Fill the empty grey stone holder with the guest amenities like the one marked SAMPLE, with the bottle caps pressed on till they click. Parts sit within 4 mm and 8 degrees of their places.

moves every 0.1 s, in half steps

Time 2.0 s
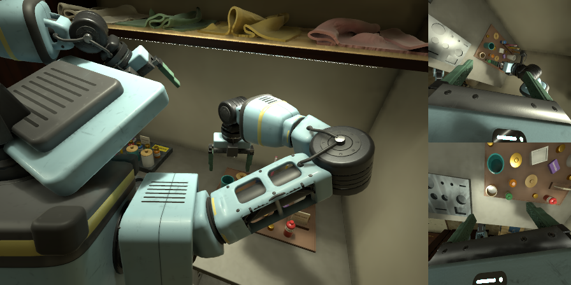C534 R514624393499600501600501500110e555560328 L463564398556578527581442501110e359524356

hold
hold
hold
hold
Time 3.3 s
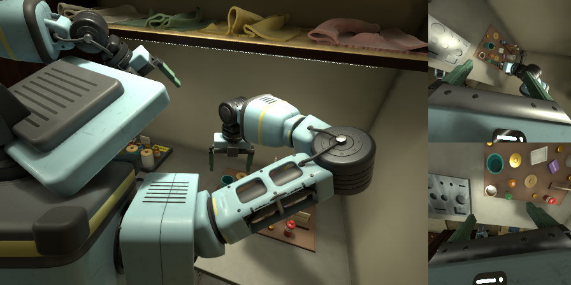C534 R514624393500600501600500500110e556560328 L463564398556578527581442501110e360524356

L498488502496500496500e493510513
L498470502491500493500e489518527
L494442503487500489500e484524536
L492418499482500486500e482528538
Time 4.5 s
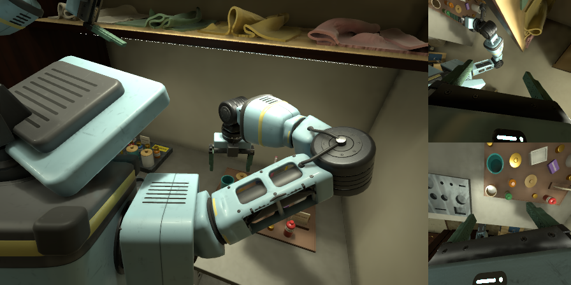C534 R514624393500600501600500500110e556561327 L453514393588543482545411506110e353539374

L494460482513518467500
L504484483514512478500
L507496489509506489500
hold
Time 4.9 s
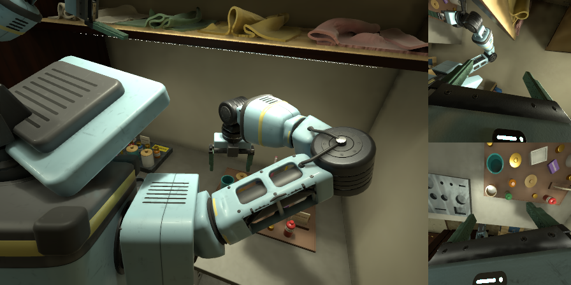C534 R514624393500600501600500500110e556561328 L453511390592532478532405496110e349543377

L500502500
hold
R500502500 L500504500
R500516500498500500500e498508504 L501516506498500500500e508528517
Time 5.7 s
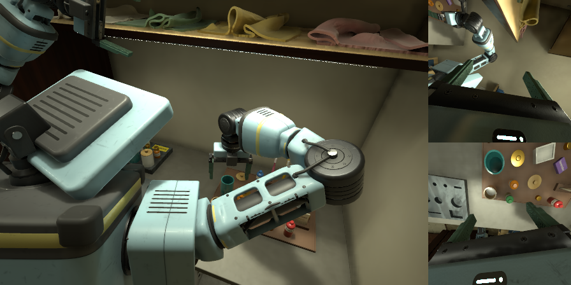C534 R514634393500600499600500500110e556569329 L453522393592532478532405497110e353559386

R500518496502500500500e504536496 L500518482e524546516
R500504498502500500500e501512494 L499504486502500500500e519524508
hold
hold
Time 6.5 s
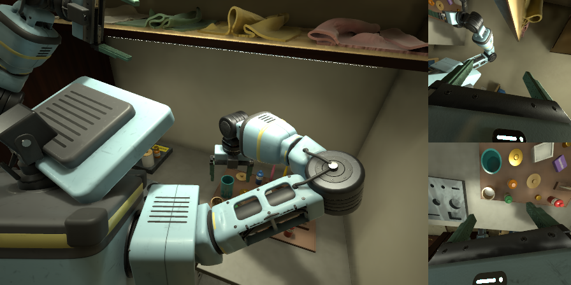C534 R515635392500600500600500498110e557574327 L453523390592532478532405496110e357565388

R541486470496526498500
R551486463494532497500
R554486456494534497500e513532452
R555488450492532499500e504510441
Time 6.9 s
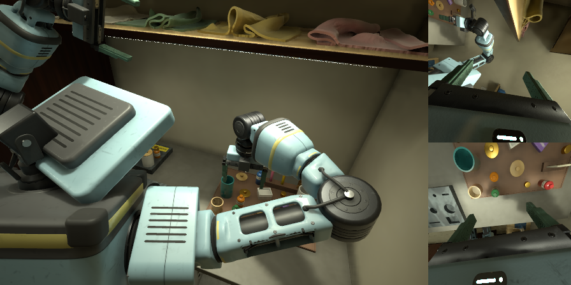C534 R527631383501600496596498473110e560581318 L453523390592532478532405496110e357565388

R555492446494528501500e491482427
R557496446498522502500e482470419
R553500452502514504500
R548504461504506504500
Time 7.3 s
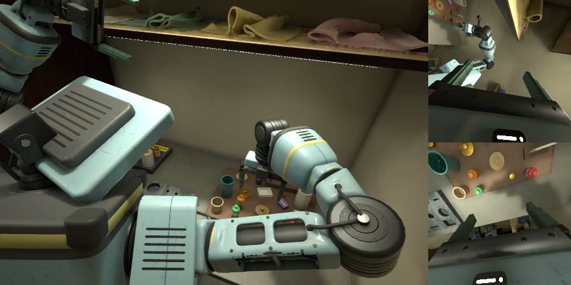C534 R538631373498600496592500460110e557577301 L453523390592532478532405496110e357565388

R539506472506500503500
R530506481506496501500
R517504490
hold
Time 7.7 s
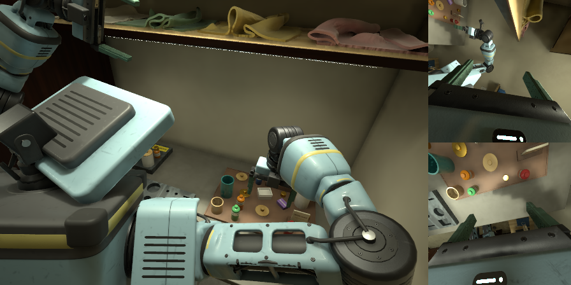C534 R544632369497600499592503461110e554575293 L453523390592532478532405496110e357565388

hold
R500500500
hold
Re510524499
Re518546502
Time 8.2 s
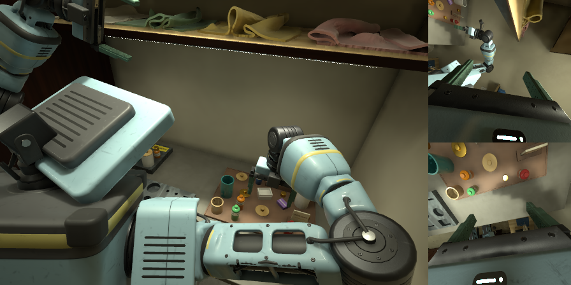C534 R544631369497600499592502461110e555577293 L453523390592532478532405496110e357565388

R500500502e521552504
R500500502500500500500e519548506
Re517546508
Re515544509
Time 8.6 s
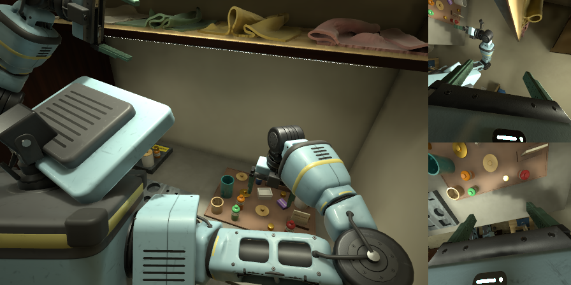C534 R544631369497600500592503461110e559588294 L453523390592532478532405496110e357565388

Re511540513
Re509538511
Re509538509
Re507532511
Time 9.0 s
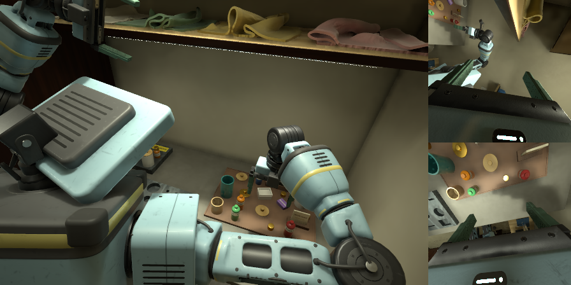C534 R544632369497600500592503461110e561596296 L453523390592532478532405496110e357565388

Re505524512
R498500500
hold
hold
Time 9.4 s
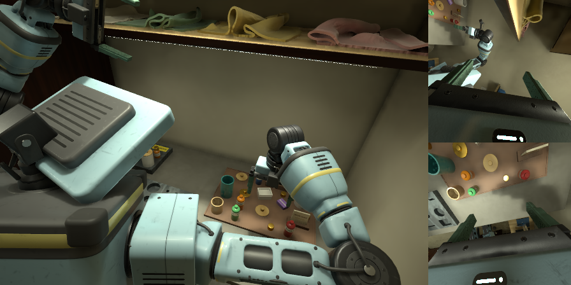C534 R544631369497600500592503461110e562599298 L453523390592532478532405496110e357565388

R502502502
R513506509
R526512519500500500460
R546520536500498498460
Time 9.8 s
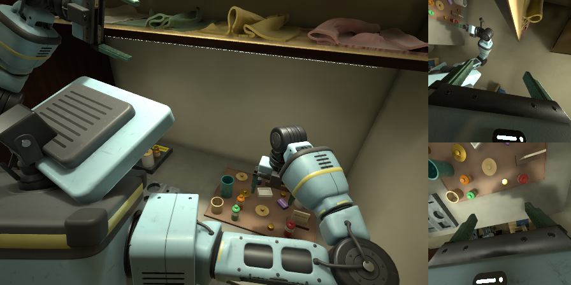C534 R548633372497600499592503461098e562599299 L453523390592532478532405496110e357565388

R563528548502498498462
R576534555
R580536558500498498500
R580536558500498496500
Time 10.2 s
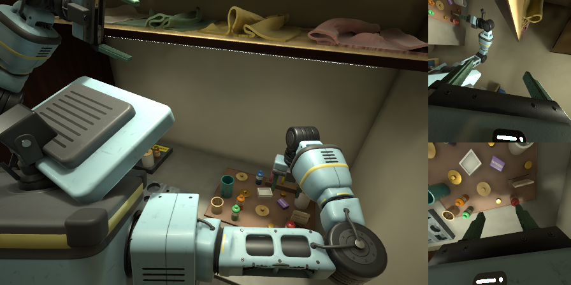C534 R564640384498600499593502463067e564601307 L453523390592532478532405496110e357565388

R580536560
R582536560502498496500
R582534560
R578532558
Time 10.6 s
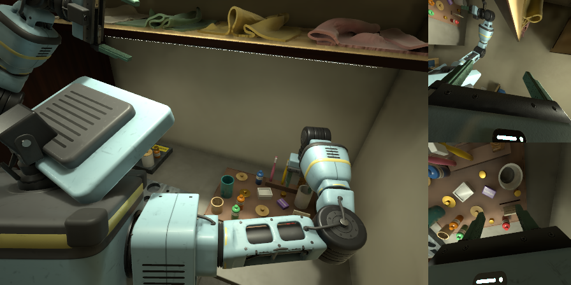C534 R581648397499600500593501463067e564605321 L453523390592532478532405496110e357565388

R572530553
R554524541
R537514526502498496500
R518506514
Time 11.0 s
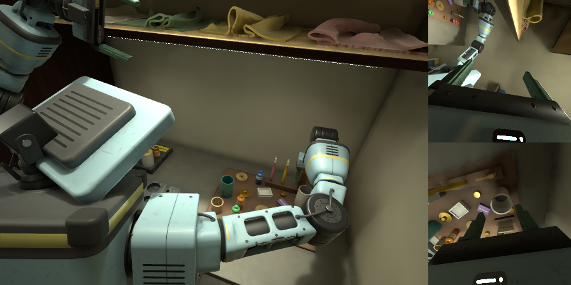C534 R591652404500600500593500464067e563610333 L453523390592532478532405496110e357565388

R506500503500500498500
hold
R500500500
R500502500
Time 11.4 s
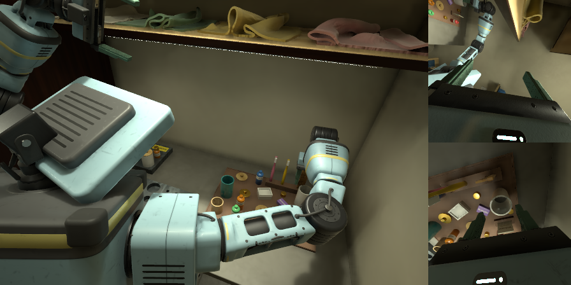C534 R591652404500600500593500464067e563610334 L453523390592532478532405496110e357565388

R504508502502500500500
R508516501504502502500
R508530501
R502540500
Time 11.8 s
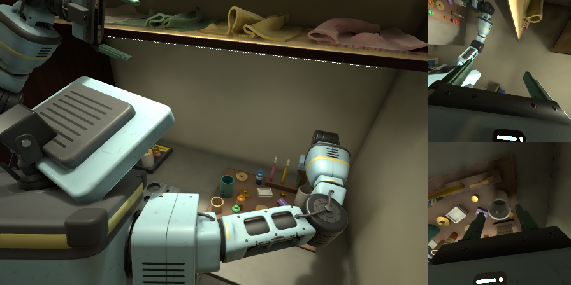C534 R593657405500600502593501463067e563611333 L453523390592532478532405496110e357565388

R500544502
R500542500
R498534500
R500522500
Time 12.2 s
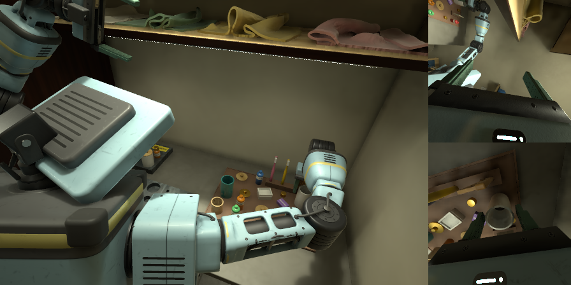C534 R593665405500600502593501463067e563612333 L453523390592532478532405496110e357565388

hold
hold
R500500500500500500480
hold
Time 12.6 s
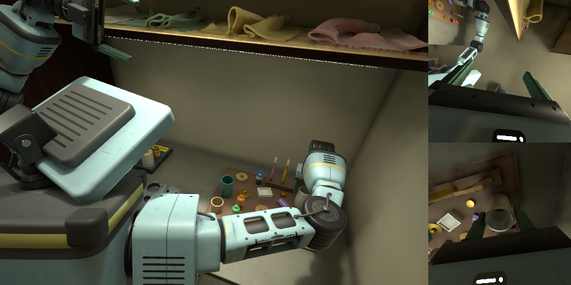C534 R593666405500600502593501463059e563612333 L453523390592532478532405496110e357565388

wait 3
R500500500500500500492
hold
hold
R500488500
R498474500
R490454501
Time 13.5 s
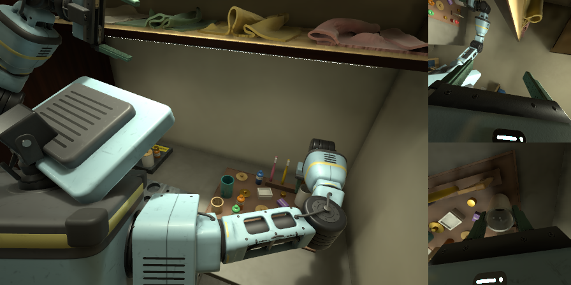C534 R593664405500600502593501463054e563612333 L453523390592532478532405496110e357565388

R478438504
R452432507
R427436509
R409448511e503486494
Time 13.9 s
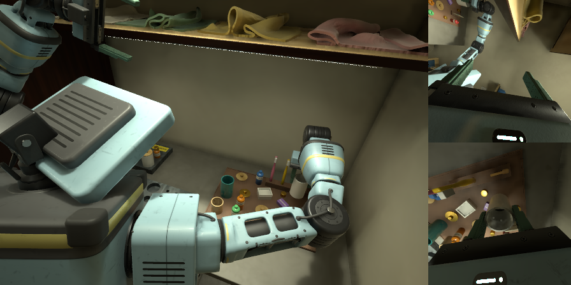C534 R585652406500600502593501463054e563610332 L453523390592532478532405496110e357565388

R399462512
R395474513
R393482515
R393486515
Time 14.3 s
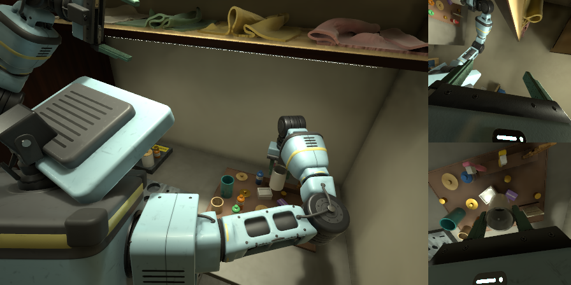C534 R561644409500600502593500463054e563609334 L453523390592532478532405496110e357565388

R391490513
R391492513
R391496513500498500500
R391498515e485506548
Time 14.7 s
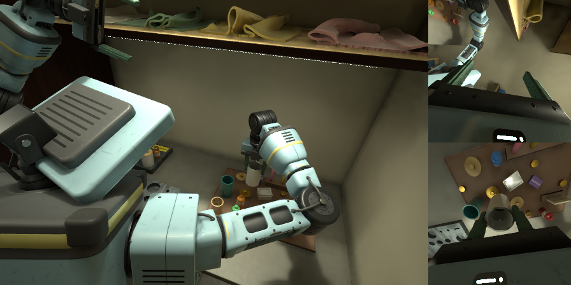C534 R538642411500600501593500464054e561611341 L453523390592532478532405496110e357565388

R393498515e481504552
R391498515
R391500513
R391500513e466502566
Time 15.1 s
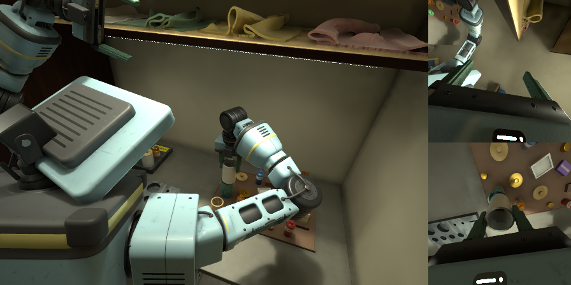C534 R514642414500600501593500464054e555612354 L453523390592532478532405496110e357565388

R393498513e462488566
R393498515500500500500e460478564
R393500515e456472563
R393500513e448474564
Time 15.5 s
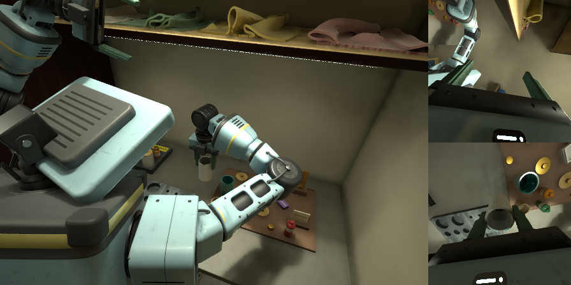C534 R491642417500600501593500464054e546608368 L453523390592532478532405496110e357565388

R393500513e438484567 L500500500
R393500515500500500500e430490567
R393502515e428478562
R393502515e425474556
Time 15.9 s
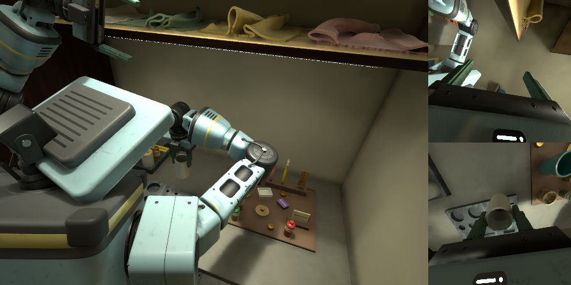C534 R468642420501600500593500464054e532605382 L453523390592532478532405496110e357565388

R393504513e421486552
R393508513e414496549
R393510515
R395516515
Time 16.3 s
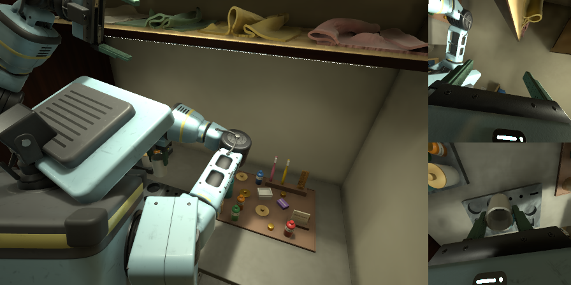C534 R444644423500600500593500464054e514602393 L453522390592532478532405496110e357565388

R397522512
R403530512502500500500
R413538511e421512518
R442540508e449514509
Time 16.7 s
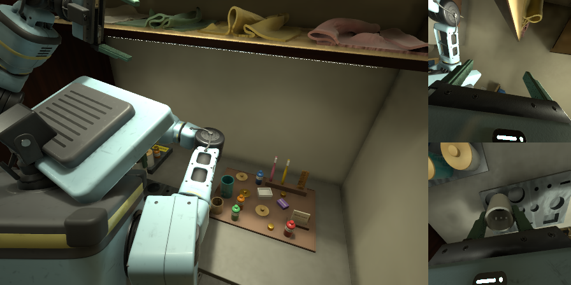C534 R423650426501600500593499464054e494605399 L453523390592532478532405496110e357565388

R472534505e474514505
R492520501
hold
hold
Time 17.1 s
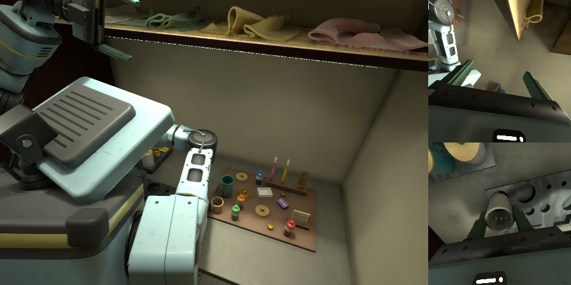C534 R419655426500600500593500464054e491607399 L453523390592532478532405496110e357565388

hold
R502508500
R502516500500500502500
R502520500
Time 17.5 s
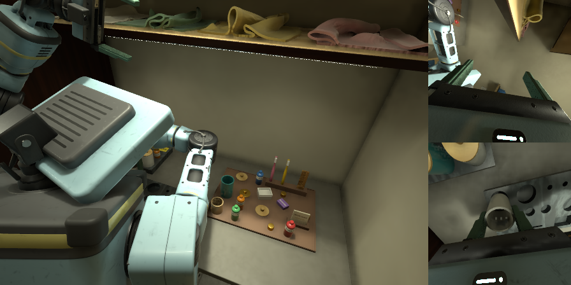C534 R420657426500600501593500463054e492608399 L453523390592532478532405496110e357565388

R502518500498500502500
hold
R500502500
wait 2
R500502500
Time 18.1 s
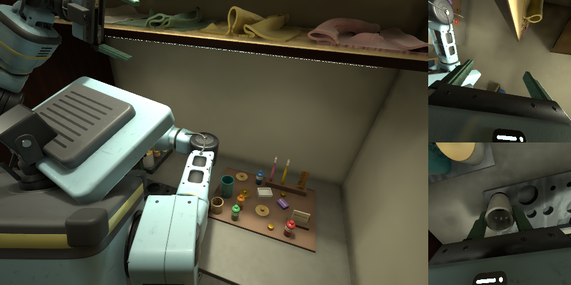C534 R420659426499600500593501463054e492610399 L453523390592532478532405496110e357565388

R500504502
R500506502
R500508500
R500512500
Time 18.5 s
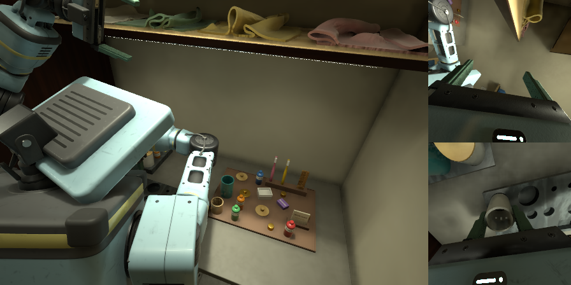C534 R420661427499600500593501463054e492611399 L453523390592532478532405496110e357565388

R500512500
R500510500
R500510500
R500510500
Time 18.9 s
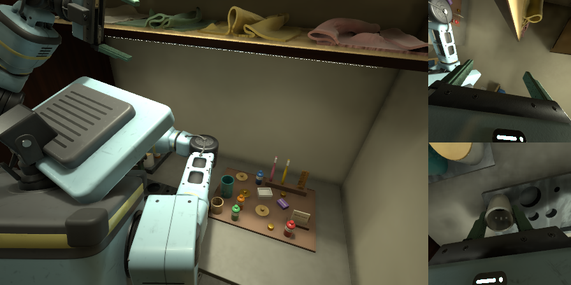C534 R420663427499600500593501463054e492612399 L453523390592532478532405496110e357565388

R500510500
R500510500
R500512500500498500500
R500510500
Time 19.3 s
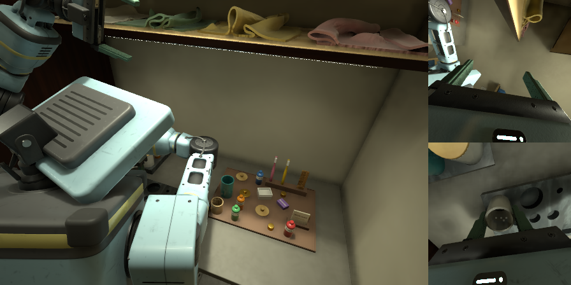C534 R420665427499600500593501464054e492613399 L453523390592532478532405496110e357565388

hold
hold
hold
R500500500
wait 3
R500500500500500500510
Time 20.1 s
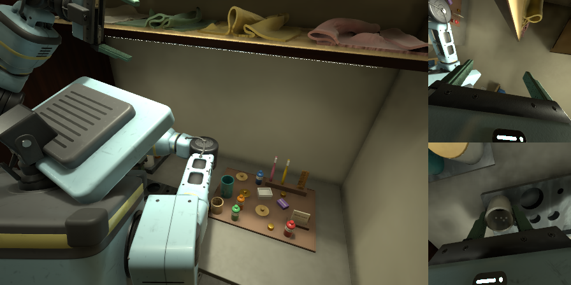C534 R420666427499600500593501464054e492614399 L453523390592532478532405496110e357565388

R500500500500500500507
hold
hold
R500496500
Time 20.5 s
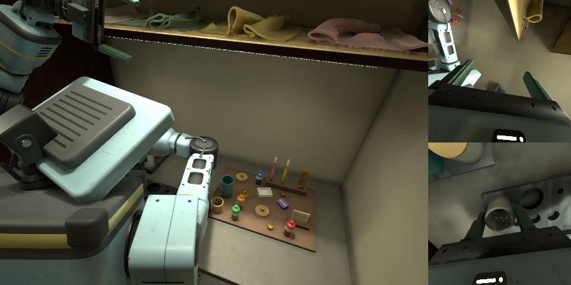C534 R420666427499600500593501464061e492614399 L453523390592532478532405496110e357565388

R500486500
R500472500
R500460500
R510450499
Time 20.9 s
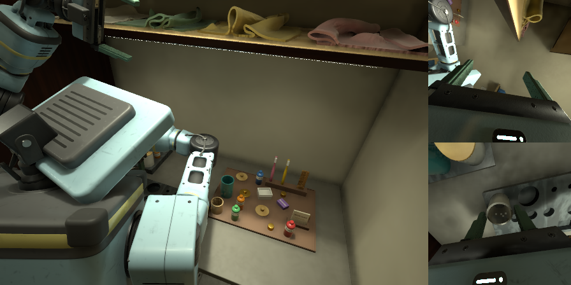C534 R420659427499600500593501464061e492611399 L453523390592532478532405496110e357565388

R534444497
R564450494500502500506
R586462491
R598478490e586486475
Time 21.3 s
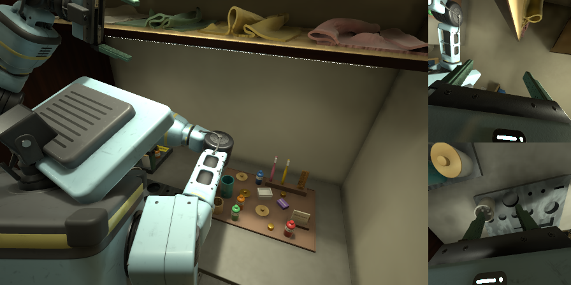C534 R432650425499600500593501464067e503607397 L453523390592532478532405496110e357565388

R601486488
R603490488
R603494490
R603498490500500498500
